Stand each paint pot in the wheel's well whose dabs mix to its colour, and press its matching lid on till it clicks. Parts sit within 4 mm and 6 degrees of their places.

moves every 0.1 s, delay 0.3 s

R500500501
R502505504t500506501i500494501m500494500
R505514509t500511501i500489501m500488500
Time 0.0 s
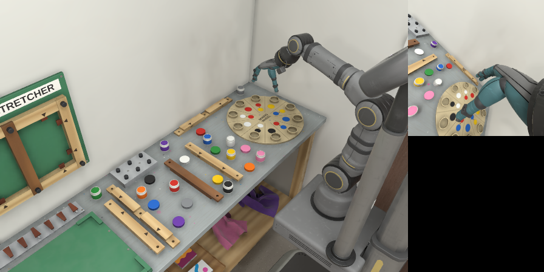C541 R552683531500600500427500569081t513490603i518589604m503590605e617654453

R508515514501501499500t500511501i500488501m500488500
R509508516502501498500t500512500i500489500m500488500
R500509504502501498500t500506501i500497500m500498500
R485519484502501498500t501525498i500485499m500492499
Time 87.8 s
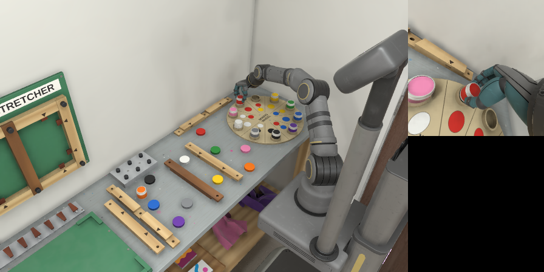C541 R536747601493600498445498583029t512517604i518559605m503559605e590680514

Rt500501500i500499500m500499500
R500501500t500499500i500501500m500501500
Rt500499500i500502500m500502500
Rt500499500i500502500m500502500
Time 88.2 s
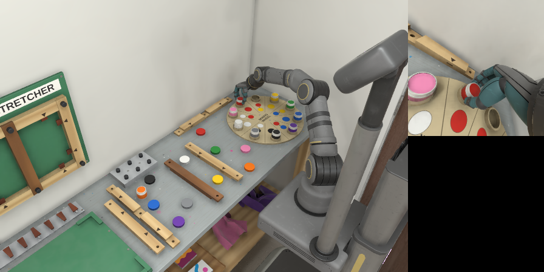C541 R536750601493600498445498584031t512516604i518560605m503560605e590681515

Rt500498500i500503500m500503500
Rt500494500i500506500m500507500
Rt501495500
Rt501497500
hold
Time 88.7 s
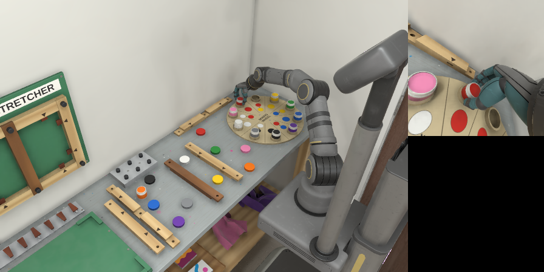C541 R536750601493600498445498584038t512513605i518564605m503564605e590681515

Ri500501500
Rm501500500
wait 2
R498488498500499500500
R495476494500498500500t500498500i500503500m500502500e503492494
R486469482500497500500
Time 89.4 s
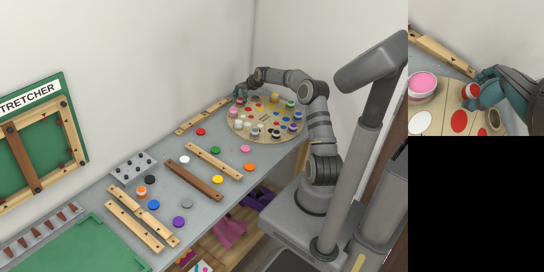C541 R536750601493600498445498584045t513510604i518568605m504568605e590681515

R477471468500496499500m500502500
R468479456500495499500
R463487450500494499500
R461495448500494499500
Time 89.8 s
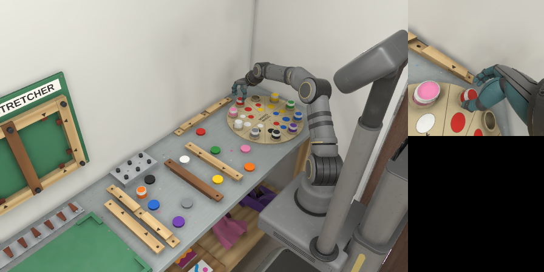C541 R532741595493600498442498582049t513509604i518570605m504570605e591676510

R461498447500494499500
R461500447500494499500
R461500447500494499500
R461500447500494499500
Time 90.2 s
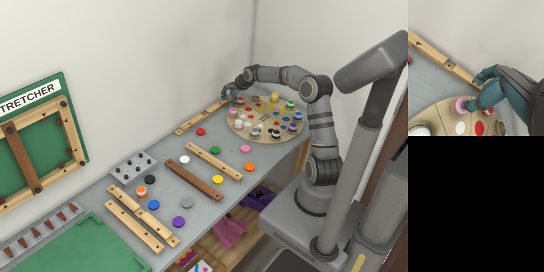C541 R519738576495600498437498577049t513508604i518571605m504570605e587667500

R461499447500494500500
R461499447500494500500
R461499447500494500500
R461500447500494499500
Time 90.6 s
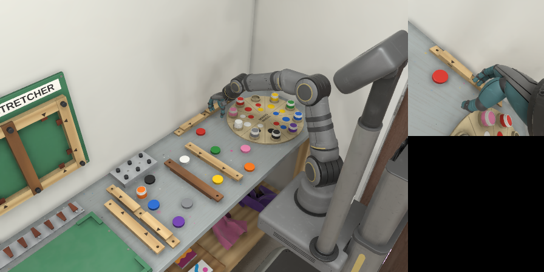C541 R506738556496600498431499572049t513508604i518571605m504570605e582663492

R461500447500494499500
R461500448500495499500
R461499448500495500500
R461499447500494500500
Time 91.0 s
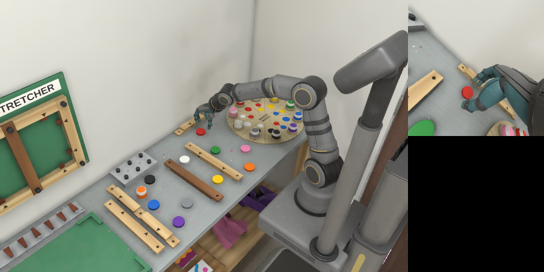C541 R492738537497600498426499567049t513508604i518571605m504570605e577661485

R461500447500494500500e483505493
R461500447500494499500
R461500448500494499500
R461499447500494500500
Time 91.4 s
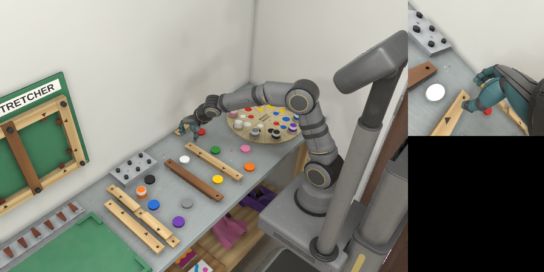C541 R478738517498600498421499562049t513508604i518571605m504570605e571662480

R461500447501494500500
R461499447501494500500
R462500448501494500500
R462499448500495500500
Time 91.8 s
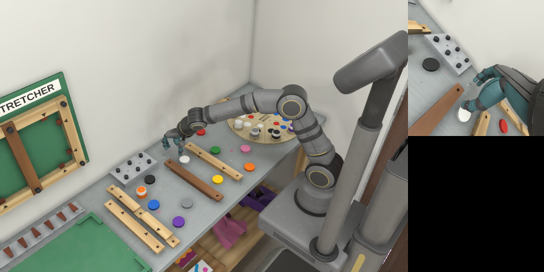C541 R465738497499600499417500556049t513508604i518571605m504570605e562666477

R462500448500495500500
R462503449500494500500
R465508453500494500500
R476516467500496500500
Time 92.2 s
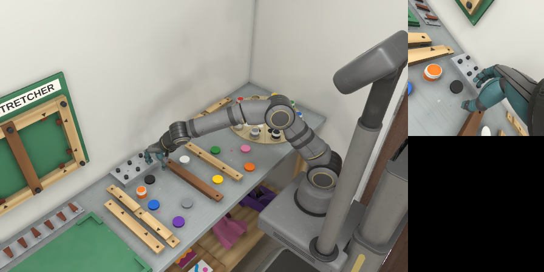C541 R451738477500600499413500550049t513508604i518571605m504570605e552673472

R487521482500498500500
R496516494
hold
hold
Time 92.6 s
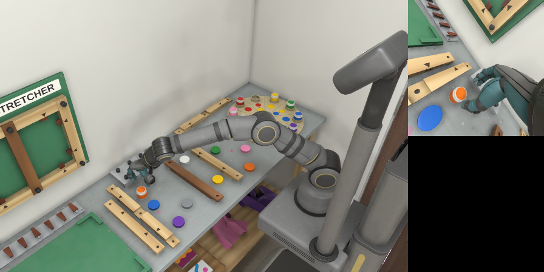C541 R442743464500600500411500545049t513508604i518571605m504570605e543682466

hold
hold
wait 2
R501499501
hold
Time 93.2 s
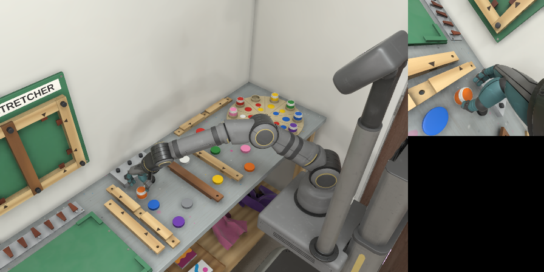C541 R441745463500600500411500545049t513508604i518571605m504570605e542683466

hold
R501505501
R501512501
R501516501
R501516501t500503500i500497500m500497500
R501512501t500505500i500495500m500495500
R501508501t500505500
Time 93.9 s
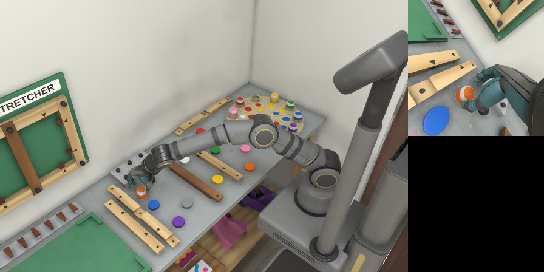C541 R442748463500600500411500545049t513508604i518571605m504570605e542683466

Rt500505500i500495500m500495500
R501501501t500504500i500495500m500495500
Rt500504500i500495500m500495500
Rt500504500i500495500m500495500
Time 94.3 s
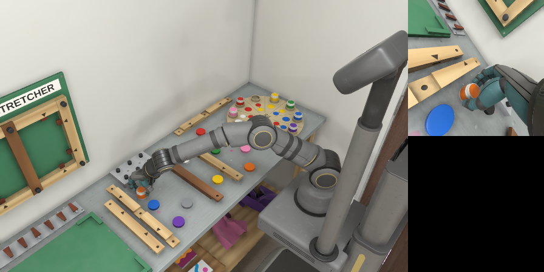C541 R442752463500600500411500545040t513513605i518566605m504565605e542684466

Rt500504500i500495500m500495500
R501498501t500501500i500499500m500499500
R501488502500501500500t500508499i499496499m500499499
R504475505500503500500t501515497i499492498m500497499
R512464515500507500500t501519495i499489497m500495498
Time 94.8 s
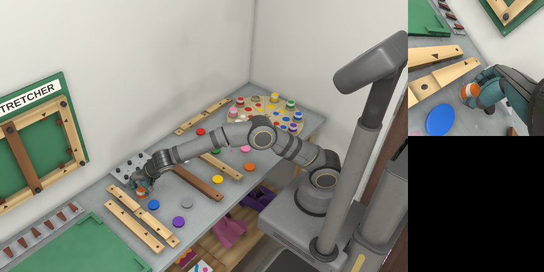C541 R442752463500600500411500545032t513516605i518560606m504560606e542684466

R522461527500510500500m500494498
R532468539500512500500t501515496m500493498
R538478546500512500500t501512497i500491498m500494498e530470514
R541488550500512500500t501514497i500490498
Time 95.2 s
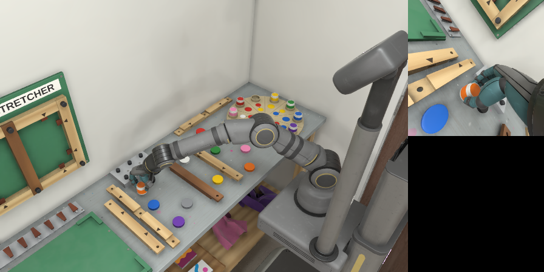C541 R444743467500600500413500550030t513518604i518560605m504560605e546678467

R542494551500512500500t501516496i500489497m500494498
R542497552500513499500t502518495i499488497m500493498
R542499552500513499500t501516497i499490498m500494499
R542499553500513499500t501517496i499489498
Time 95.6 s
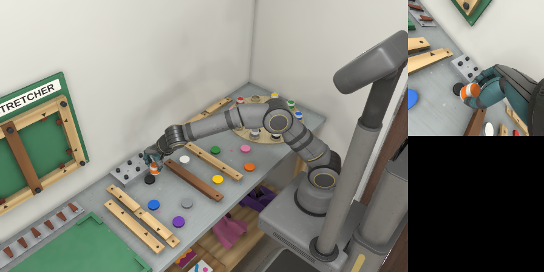C541 R457736483499600500422500562030t513517604i518560605m503560605e557668471

R542499552500513500500t501516497i500490498
R542499552500513500500t501514497i500491498m501495498
R542500551500512500500t501516496i500490497m501494498
R542500552500512499500t501514497i499491498m501495498
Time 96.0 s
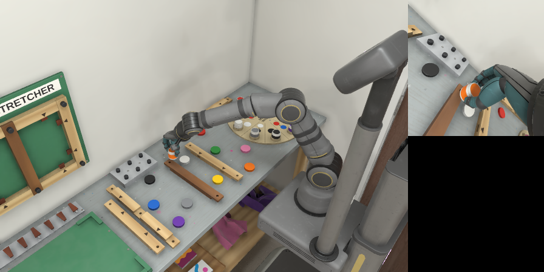C541 R471735502500600500433500574029t513518604i518560605m503560605e566663474

R542499552500513499500t501513497i499492498
R542499552500513500500
R542499552500513500500
R542500552500512500500m500495499
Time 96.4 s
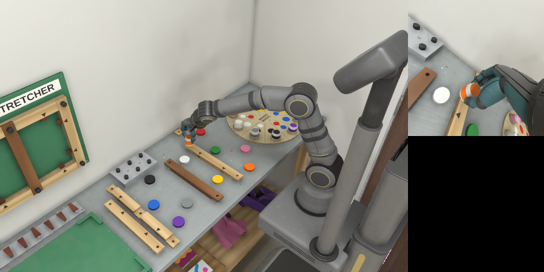C541 R486735521500600500445500583030t513517604i518559605m504560605e572660476

R541500552500512499500
R541500552500513500500
R541499552501513500500
R542500552501513500500
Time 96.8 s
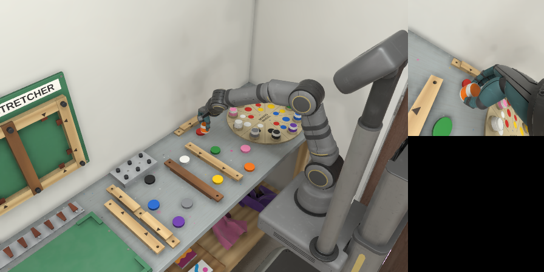C541 R500735540500600500459500591030t513517604i518560605m503560605e575660479

R542499552500512500500
R542500551500512500500
R542500551500513500500
R542500551500513499500
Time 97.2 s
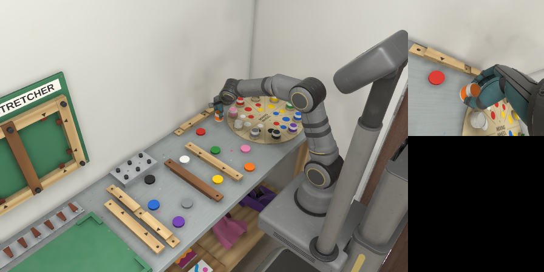C541 R515735560500600500474500597030t513517604i518560605m503560605e576661484

R542499552500513500500
R542499552501512500500e504515529
R542500552501512500500
R542500551501513500500t501514497i499491498
